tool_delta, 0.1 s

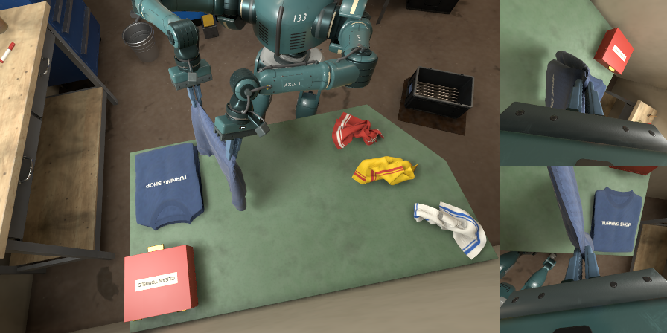R -223 654 500, -7 95 -29, -86 -20 -47, 7. L -106 655 312, -26 85 -45, -80 -45 -40, 7. Base. Camera 1843, -7 92 38, 100 8 0

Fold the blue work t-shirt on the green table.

R496501503499501510499 L493517510494503510499 B500500500
